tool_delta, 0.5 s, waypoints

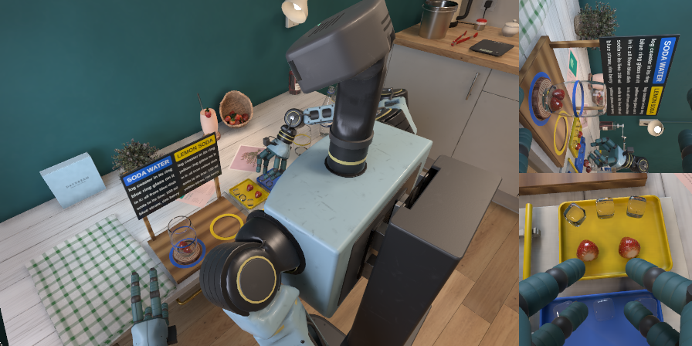R -4 742 856, -49 80 -35, -59 0 81, 28, tips 19 -22 132, 19 22 131, -19 22 131, -19 -22 131. L -270 657 353, -29 7 96, 3 -100 8, 112, tips 19 66 131, 19 -66 131, -19 -66 131, -19 66 131. Base. Camera 823, -3 65 76, 100 4 0

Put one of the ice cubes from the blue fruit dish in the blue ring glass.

R492500513500500500499i500500499m500500500r500500500 L500500500 B500500500
